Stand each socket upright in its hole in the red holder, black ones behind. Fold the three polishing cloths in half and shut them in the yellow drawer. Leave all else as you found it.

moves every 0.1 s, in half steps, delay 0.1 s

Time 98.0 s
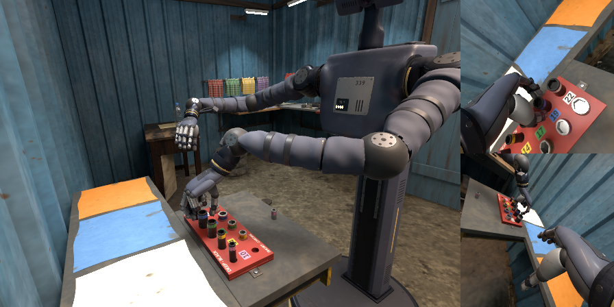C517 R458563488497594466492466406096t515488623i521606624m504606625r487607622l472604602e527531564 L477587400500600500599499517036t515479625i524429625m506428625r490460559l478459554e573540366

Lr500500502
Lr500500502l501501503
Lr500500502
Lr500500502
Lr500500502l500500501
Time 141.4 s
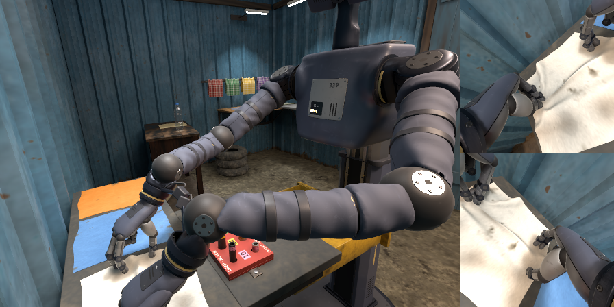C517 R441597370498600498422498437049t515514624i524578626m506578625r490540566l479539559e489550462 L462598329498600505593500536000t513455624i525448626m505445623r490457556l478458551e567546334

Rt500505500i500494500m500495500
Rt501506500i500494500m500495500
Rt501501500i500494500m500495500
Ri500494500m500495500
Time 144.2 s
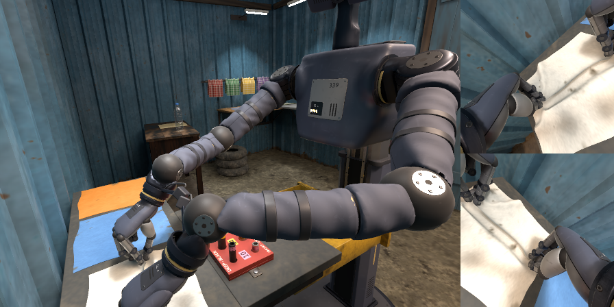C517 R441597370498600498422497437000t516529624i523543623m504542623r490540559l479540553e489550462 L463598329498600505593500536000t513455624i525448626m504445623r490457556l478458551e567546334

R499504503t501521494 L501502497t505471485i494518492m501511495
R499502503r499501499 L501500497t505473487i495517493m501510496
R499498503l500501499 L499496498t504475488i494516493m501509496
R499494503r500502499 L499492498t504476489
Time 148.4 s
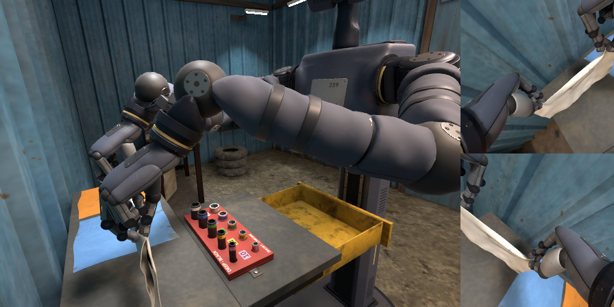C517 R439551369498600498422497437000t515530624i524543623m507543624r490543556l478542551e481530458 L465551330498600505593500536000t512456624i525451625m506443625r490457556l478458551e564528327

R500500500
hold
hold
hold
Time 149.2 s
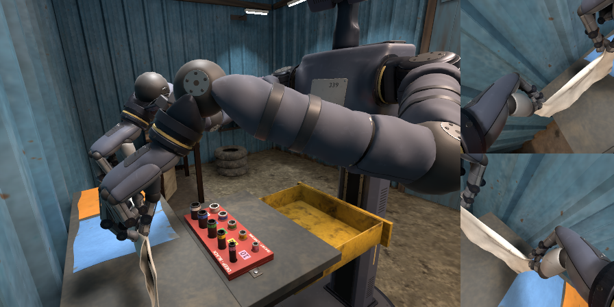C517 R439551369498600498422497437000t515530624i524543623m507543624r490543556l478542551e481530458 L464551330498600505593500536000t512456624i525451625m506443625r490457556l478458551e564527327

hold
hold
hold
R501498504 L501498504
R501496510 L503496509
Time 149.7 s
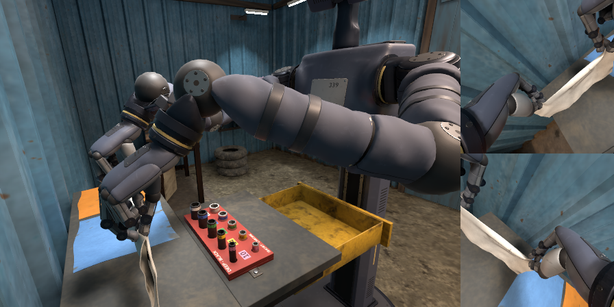C517 R439551369498600498422497437000t515530624i524543623m507543624r490543556l478542551e481530458 L464551330498600505593500536000t512456624i525451625m506443625r490457556l478458551e564527327

R502496518 L504494518
R505494526 L505494526
R506490536 L506490536
R506488544 L506488542
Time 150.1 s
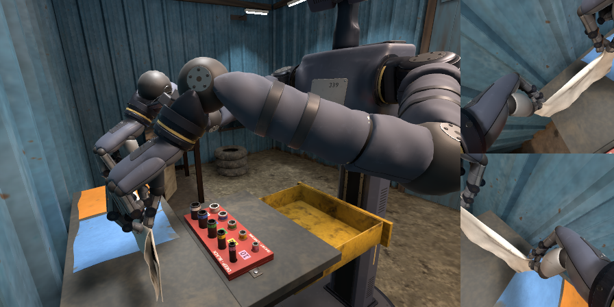C517 R440550373498600498422497438000t515530624i524543623m507543624r490543556l478542551e480531461 L465550334498600505593500536000t512456624i525451625m506443625r490457556l478458551e564528327

R508486548 L507486546
R508486548 L508486548
R507486546 L508486548
R506488544 L508488544
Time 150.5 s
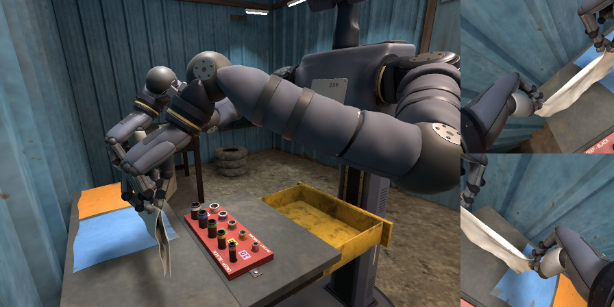C517 R441547383498600498422497438000t515530624i524543623m507543624r490543556l478542551e478533469 L467547344498600505593500536000t512456624i525451625m506443625r490457556l478458551e563528328

R505490539 L506488538
R504492530 L504490530
R504494520 L503494520
R502496512 L502498512
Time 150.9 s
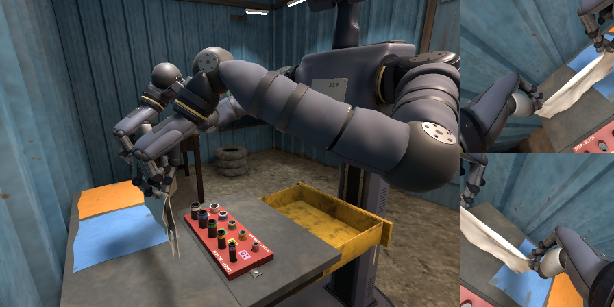C517 R442545390498600498422497438000t515530624i524543623m507543624r490543556l478542551e477535476 L468545352498600505593500536000t512456624i525451625m506443625r490457556l478458551e561528329

R502498506 L502498506
hold
hold
hold
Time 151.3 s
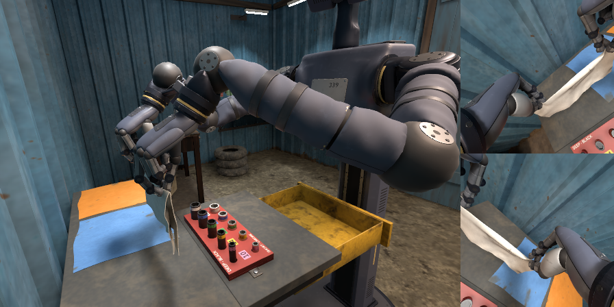C517 R442545391498600498422497437000t515530624i524543623m507543624r490543556l478542551e476535478 L468544353498600505593500536000t512456624i525451625m506443625r490457556l478458551e560528330

hold
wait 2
B495500500
B484500500
B470500500
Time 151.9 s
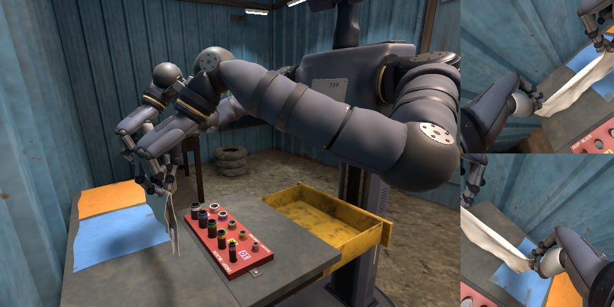C517 R443545392499600498422498437000t515530624i524543623m507543624r490543556l478542551e477535478 L469545353498600505593500536000t512456624i525451625m506443625r490457556l478458551e561528330

B458500500
B448500500
B441500501
B437500501
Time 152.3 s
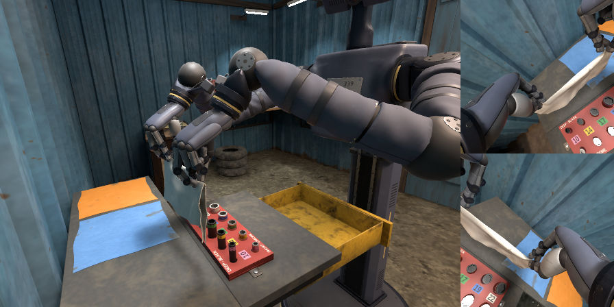C517 R460545402498600498422498437000t515530624i524543623m507543624r490543556l478542551e491535486 L486544363498600505593500536000t512456624i525451625m506443625r490457556l478458551e575528338

B436500500
B439500500
B444500500
B452500501
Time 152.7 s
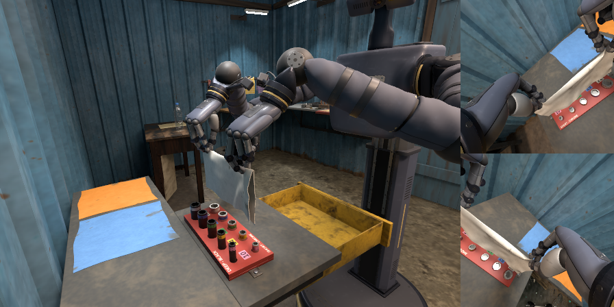C517 R483544415498600498422497437000t515530624i524543623m507543624r490543556l478542551e514535499 L509544376498600505593500536000t512456624i525451625m506443625r490457556l478458551e598528352

B463500500
B476500500
B489500500
hold
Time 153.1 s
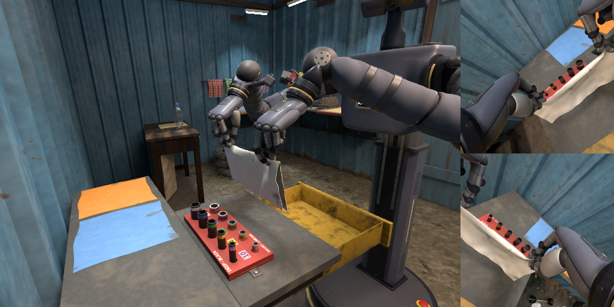C517 R496544422498600498422497437000t515530624i524543623m507543624r490543556l478542551e528535508 L522544384498600505593500536000t512456624i525451625m506443625r490457556l478458551e613528360

hold
hold
hold
hold
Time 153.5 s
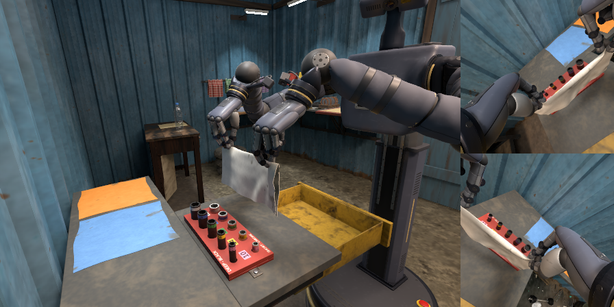C517 R495545421498600498422498437000t515530624i524543623m507543624r490543556l478542551e529535508 L521545383498600505593500536000t512456624i525451625m506443625r490457556l478458551e613528360

hold
hold
hold
hold
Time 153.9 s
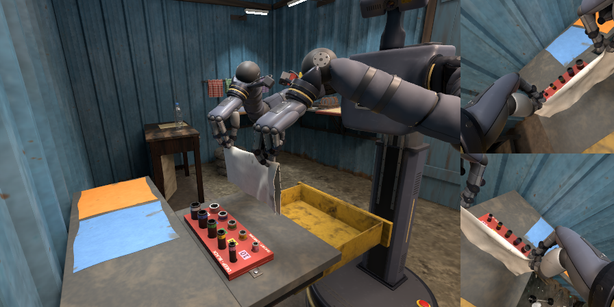C517 R495545422498600498422498437000t515530624i524543623m507543624r490543556l478542551e529535508 L521544383498600505593500536000t512456624i525451625m506443625r490457556l478458551e613528360

hold
hold
hold
hold
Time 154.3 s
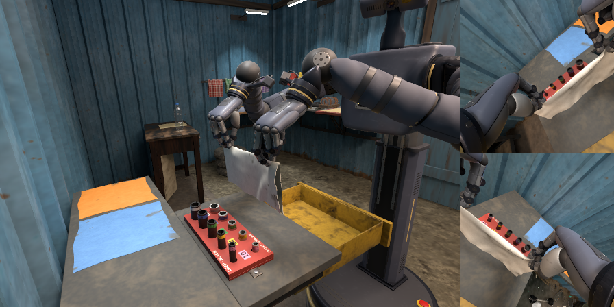C517 R495545422498600498422497437000t515530624i524543623m507543624r490543556l478542551e529535508 L521544383498600505593500536000t512456624i525451625m506443625r490457556l478458551e613528360

hold
hold
hold
hold
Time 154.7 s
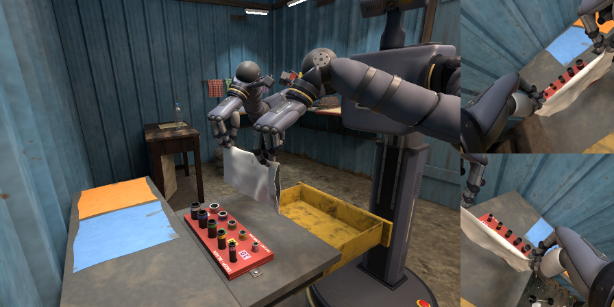C517 R495545422498600498422498437000t515530624i524543623m507543624r490543556l478542551e529535508 L521544383498600505593500536000t512456624i525451625m506443625r490457556l478458551e613528360

hold
hold
hold
hold
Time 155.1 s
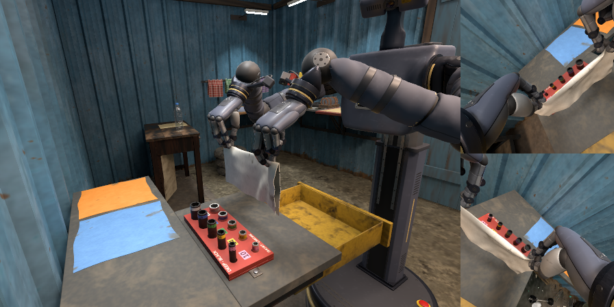C517 R495545422498600498422498437000t515530624i524543623m507543624r490543556l478542551e529535508 L521544383498600505593500536000t512456624i525451625m506443625r490457556l478458551e613528360

hold
hold
hold
hold
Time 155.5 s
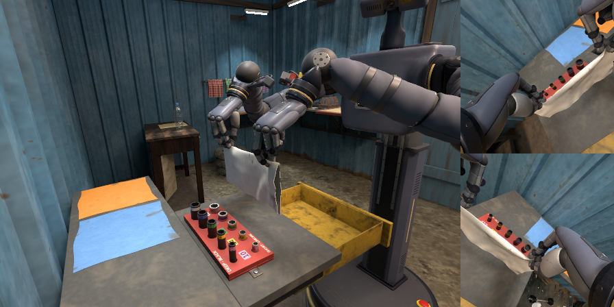C517 R495545422498600498422498437000t515530624i524543623m507543624r490543556l478542551e529535508 L521544383498600505593500536000t512456624i525451625m506443625r490457556l478458551e613528360

hold
hold
hold
hold
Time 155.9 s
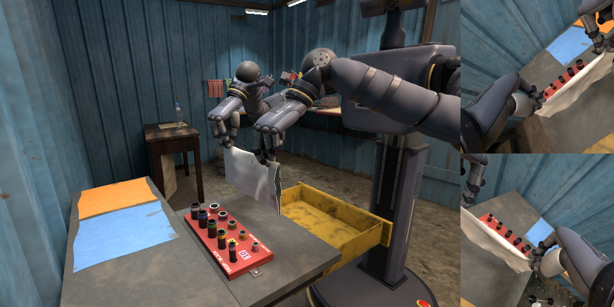C517 R495545422498600498422498437000t515530624i524543623m507543624r490543556l478542551e529535508 L521544383498600505593500536000t512456624i525451625m506443625r490457556l478458551e613528360

hold
hold
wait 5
R503502503 L505502503
R508504506 L508504506
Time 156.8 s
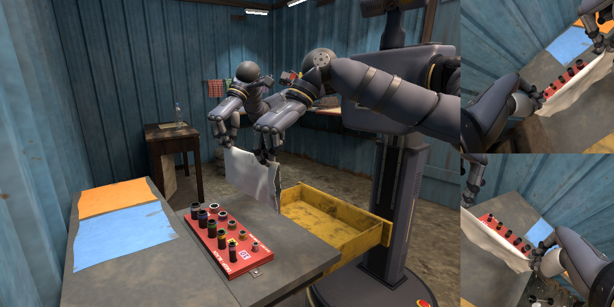C517 R495545422498600498422497437000t515530624i524543623m507543624r490543556l478542551e529535508 L521544383498600505593500536000t512456624i525451625m506443625r490457556l478458551e613528360

R516506509 L516506509
R524510515 L523510513
R534514520 L535516518
R542518524 L542518524
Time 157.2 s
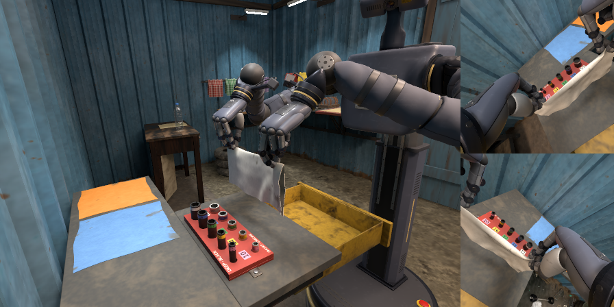C517 R499547424498600498422497437000t515530624i524543623m507543624r490543556l478542551e529537510 L525546385498600505593500536000t512456624i525451625m506443625r490457556l478458551e615529359

R549522528 L549520528
R553524531 L553522531
R555524532 L554524530
R553524533 L554524530
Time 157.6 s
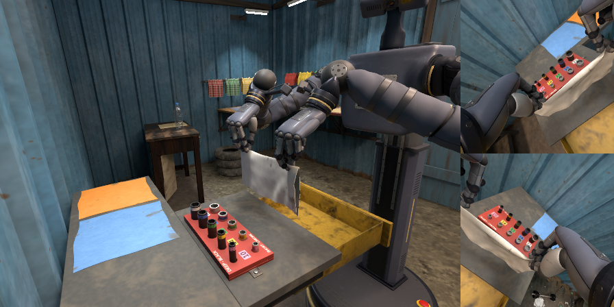C517 R510551430498600498422497437000t515530624i524543623m507543624r490543556l478542551e531542516 L535551391498600505593500536000t512456624i525451625m506443625r490457556l478458551e621534357

R554524530 L554526530
R554524530 L553526533
R552528529 L552528529e527514493
R546530529 L548530528
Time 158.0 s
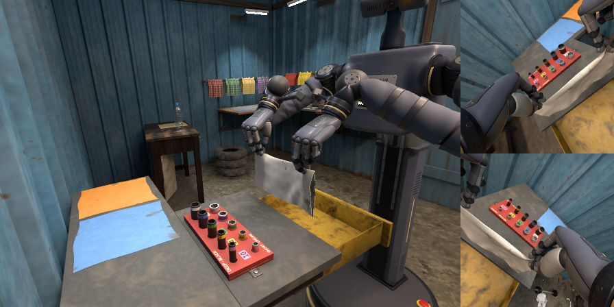C517 R521556436498600498422497437000t515530624i524543623m507543624r490543556l478542551e534547523 L547556398498600505593500536000t512456624i525451625m506443625r490457556l478458551e627539356

R535536522 L537536521
R523542513 L523542513
R513548506e512514523 L511546507
R505550503 L503548501
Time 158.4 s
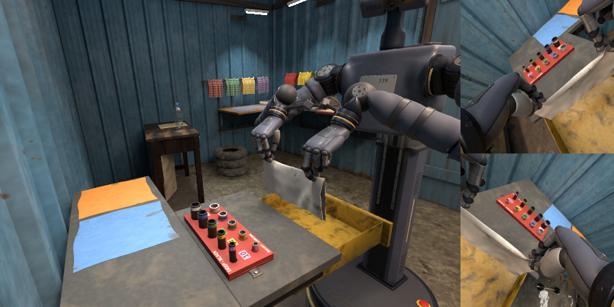C517 R528564441498600498422497437000t515530624i524543623m507543624r490543556l478542551e537552528 L554564402498600505593500536000t512456624i525451625m506443625r490457556l478458551e633543355

R500550500 L500550500
R500548500 L500550500
R500548500 L502548499
R500548500 L502548499
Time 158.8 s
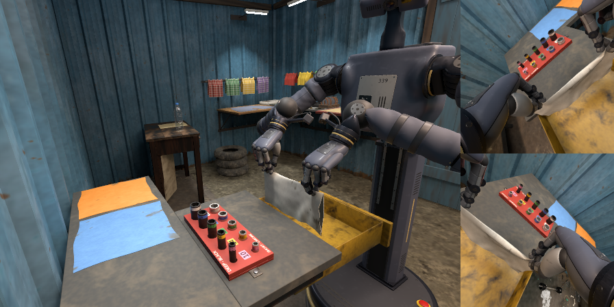C517 R528575441498600498422498437000t515530624i524543623m507543624r490543556l478542551e540556532 L554575402498600505593500536000t512456624i525451625m506443625r490457556l478458551e636547356

R500548500 L500548500
R500548500 L500548500
R500542500 L500542500
R500534500 L500534500
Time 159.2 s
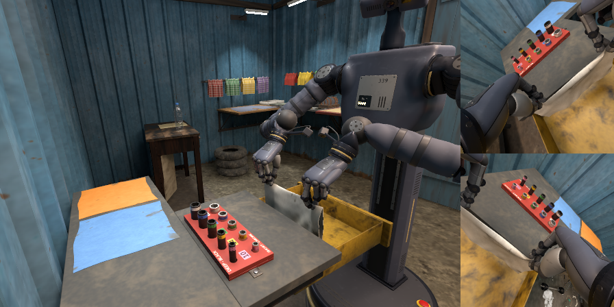C517 R528585441498600498422498437000t515530624i524543623m507543624r490543556l478542551e544559535 L554585402498600505593500536000t512456624i525451625m506443625r490457556l478458551e640551358

R501524502 L500522500e506502500
R501514502 L500514500
R500506500 L500506500
hold
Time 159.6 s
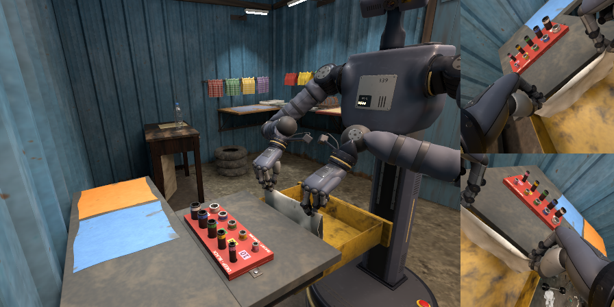C517 R528590441498600498422498437000t515530624i524543623m507543624r490543556l478542551e545561536 L554590402498600505593500536000t512456624i525451625m506443625r490457556l478458551e641553358

R500500500
hold
hold
hold
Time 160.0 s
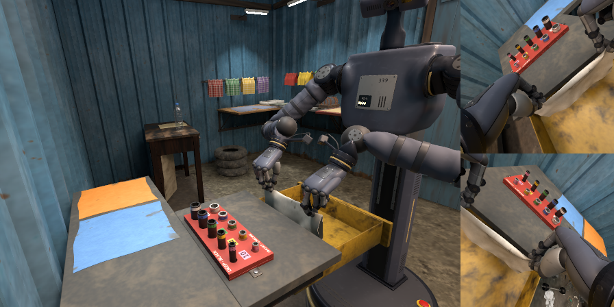C517 R528590441498600498422498437000t515530624i524543623m507543624r490543556l478542551e546561536 L554590402498600505593500536000t512456624i525451625m506443625r490457556l478458551e641553358

hold
R501502502 L502504499
R503508501 L503508501
R506514504 L507514502
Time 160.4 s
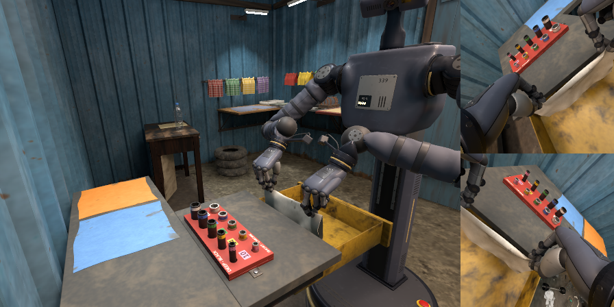C517 R528590441498600498422497437000t515530624i524543623m507543624r490543556l478542551e546561536 L554590402498600505593500536000t512456624i525451625m506443625r490457556l478458551e641553358

R508520506 L510520505
R511522509 L513522508499500503500
R516522511499500503500 L518522509
R521522512497500505500 L521522512497502505500
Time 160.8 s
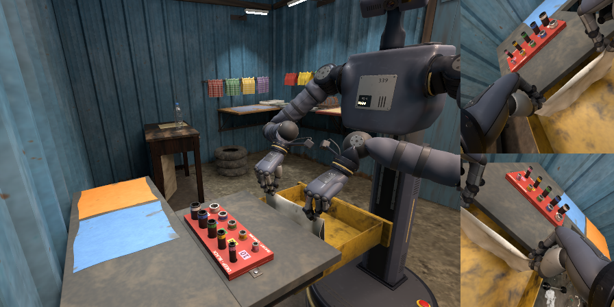C517 R530595442498600498422497437000t515530624i524543623m507543624r490543556l478542551e547562538 L556595403497600505593501536000t512456624i525451625m506443625r490457556l478458551e643555359

R523520513496500506500 L523520513497500505500
R526520514497500505500 L526522514497500505500
R526520514497500505500 L526522514497500505500
R524522515496500506500 L526522514496500506500
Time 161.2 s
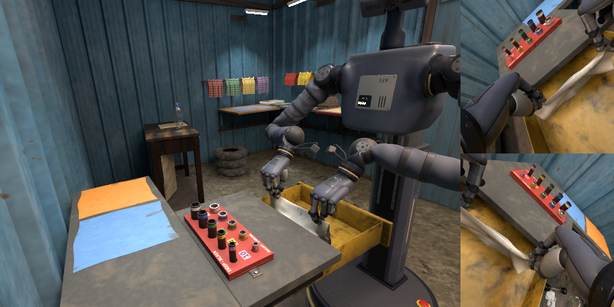C517 R535599445494600496422493437000t515530624i524543623m507543624r490543556l478542551e551565542 L561599406494600503593505535000t512456624i525451625m506443625r490457556l478458551e648558360

R527524516496500506500e517506524 L526524514496500506500
R527524516496500508500e515506520 L526524514496500508500
R526522514498500507500e519508519 L526524514496500508500
R524522515497500505500e523508520 L526524514497500505500
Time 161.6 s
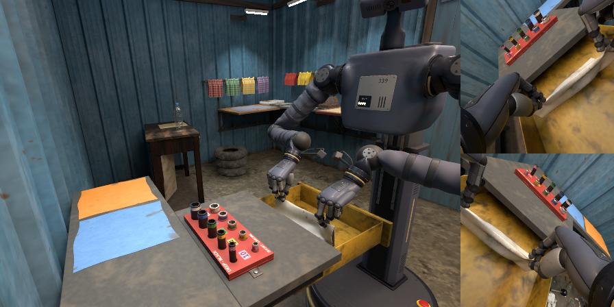C517 R540604448489599493423487438000t515530624i524543623m507543624r490543556l478542551e555566547 L566604409489599500593511535000t512456624i525451625m506443625r490457556l478458551e653561362

R526522514496500506500e523508520 L526522514497500505500
R524522515496500508500e522508520 L523522513496500506500
R523522513496500508500e520506516 L523522513496500506500
R523522511497500505500 L523522513496500508500
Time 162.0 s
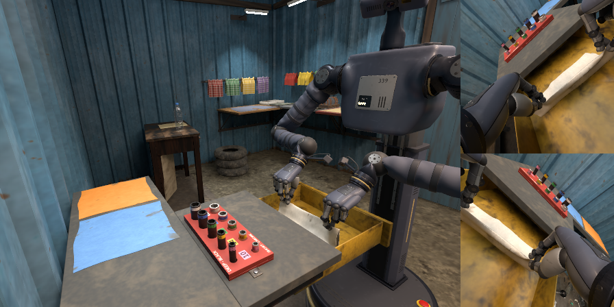C517 R546608451485598490423482438000t515530624i524543623m507543624r490543556l478542551e560568551 L571609412485599497592515535000t512456624i525451625m506443625r490457556l478458551e658563364

R522520514497500505500 L523522513
R522520514496500506500 L523522511497500505500
R523520513496500506500 L523520511496500506500e516506505
R521520512497500505500 L521518512496500506500
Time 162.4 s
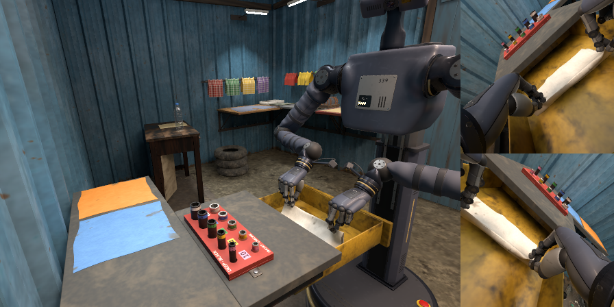C517 R550613453481597487424477439000t515530624i524543623m507543624r490543556l478542551e564569555 L576613415480598495592520535000t512456624i525451625m506443625r490457556l478458551e663566366

R516516511497500505500 L518516511497500505500
R516516509 L516516509
R516516509499500503500 L516516509499500503500
R516514509499500503500 L516514509499500503500
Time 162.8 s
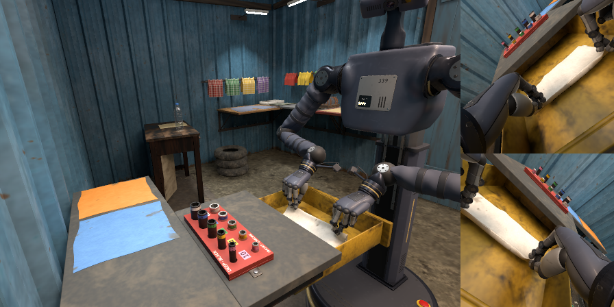C517 R554616456478597486425474439000t515530624i524543623m507543624r490543556l478542551e568570557 L580617417478597493591523534000t512456624i525451625m506443625r490457556l478458551e666567367

R514514510499500503500 L516514509499500503500
R511512507499500503500 L513512506
R508508504 L508508504499500503500
hold
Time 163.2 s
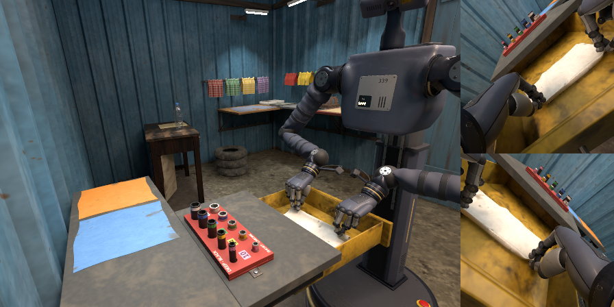C517 R557619457476596485425472439000t515530624i524543623m507543624r490543556l478542551e571571559 L583620419476597493591525534000t512456624i525451625m506443625r490457556l478458551e669568369

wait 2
Rt502519494i498497498m499497497r500499501l500499501 Lt505482492i496508496m500507496
Rt501511497i500505501m500506500r500498503l501498502 Lt504495497i498499499m500501498r500500503l501501503
Rt500502500i501517503m501517502r500497505l500499505 Lt503510500i499488501m500494500r500502505l501502507
Rt500498501i501517502m501518502r500498509l501498505 Lt503516501i499485501m500492501r500503508l500501505
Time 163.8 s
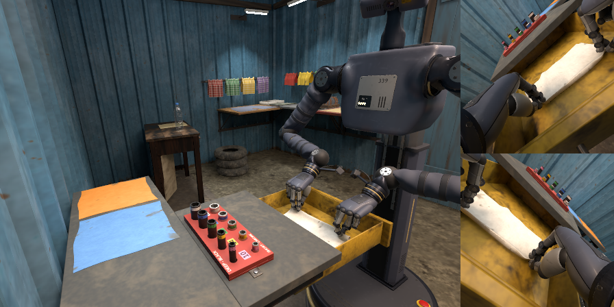C517 R557619457476596485425472439000t515530624i523544623m507545623r490542557l478541552e571571559 L583620419475597492590526534000t512456624i525450625m507442624r490457557l478459551e670568369

Ri500519501m499518501 L500500500t503517501i499485500m500492501r500502506l500501503
Ri500511500m499509501l500500502 Lt501510501i499492500m500496501r500501505l500500502
Rm499504500l500500502 Lt500503500i500498499r500500502
Rr500500501 Li500501500l500500502
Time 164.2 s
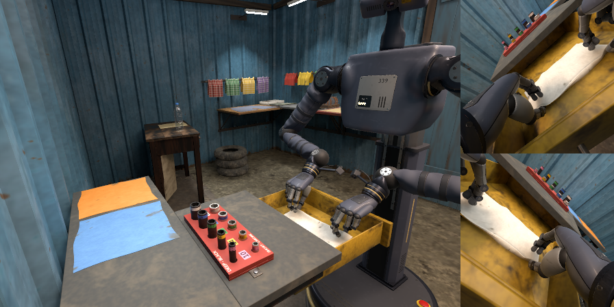C517 R557619457476596485425472439021t515528625i524564626m507565625r490540565l479539557e571571559 L583620418475597492590526534023t515472624i523434625m506434625r490460565l479460557e670568369

Rl501499502
hold
hold
Rl500500501
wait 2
L500500500501500497500
R503498501501500497500 L500498500
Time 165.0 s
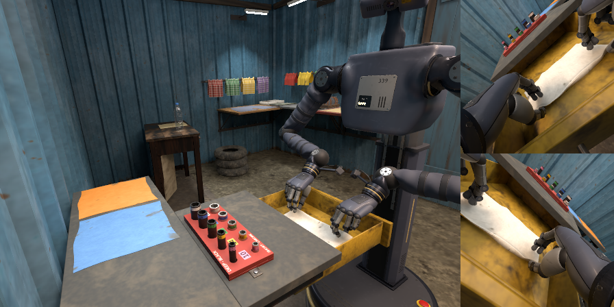C517 R557619457476596485425472439023t515528625i524566626m506566625r490540566l479539560e571571559 L583620419475597492590526534023t515472624i523435625m506434625r490460566l478460559e670568369

R503496501503500495500 L500496500503500495500
R501494502504500494500 L503496501503500495500
R500494500504500494500 L503496501503500495500
R502494499503500495500 L503496501504500494500
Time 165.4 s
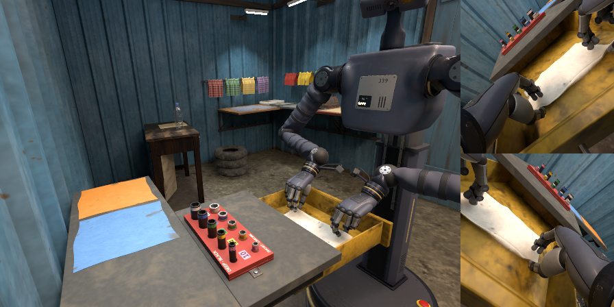C517 R557619458480597487425476439023t515528625i524566626m506566625r490540566l479539560e571571559 L583619419479597494591522534023t515472624i523435625m506434625r490460566l478460559e669568369

R502496499503500495500 L503494501504500494500
R501496502503500495500 L503496501503500495500
R500494500503500495500 L500496500502500493500
R501496502504500494500 L500496500502500493500
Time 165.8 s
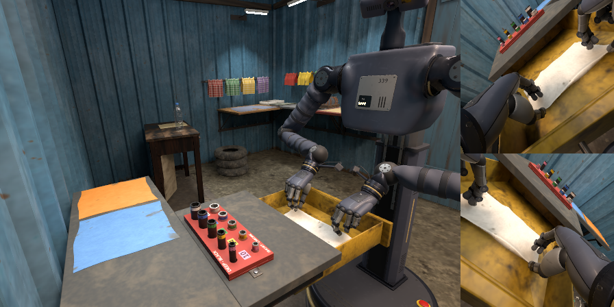C517 R558618458483598489424480438023t515528625i524566626m506566625r490540566l479539560e570570558 L584619419483598496592517535023t515472624i523435625m506434625r490460566l478460559e668567368

R500496500504500494500 L500494500504500494500
R500494500503500495500 L500494500504500494500
R499484498502500493500 L497486499504500494500
R495476497504500492500 L495476497504500494500e484490489
